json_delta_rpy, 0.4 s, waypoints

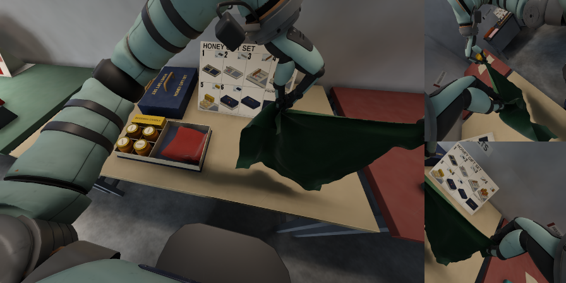R 372 -268 331, 0 0 -100, 100 -7 0, 0, tips 12 32 105, 19 40 105, 6 39 105. L 389 -55 337, 0 0 -100, -2 100 0, 0, tips 15 -36 105, 19 -43 106, 3 -36 104. Base. Camera 162 18 512, 56 16 -81, 22 -97 -4

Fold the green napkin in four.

{"right": {"position": {"x": 1.2, "y": -1.0, "z": -0.9}, "rotation": {"roll": 0.0, "pitch": -0.1, "yaw": 0.0}, "thumb": {"thumb_x": 3.6, "thumb_y": 23.4, "thumb_z": -10.4}, "index": {"index_x": -3.2, "index_y": -13.3, "index_z": -6.5}, "middle": {"middle_x": -2.2, "middle_y": -8.0, "middle_z": -4.4}}, "left": {"position": {"x": 0.5, "y": 0.0, "z": 0.1}, "rotation": {"roll": 0.1, "pitch": 0.0, "yaw": -0.1}, "thumb": {"thumb_x": 0.8, "thumb_y": -23.4, "thumb_z": -11.1}, "index": {"index_x": -2.4, "index_y": 16.2, "index_z": -7.4}, "middle": {"middle_x": 1.5, "middle_y": 6.1, "middle_z": -3.5}}}
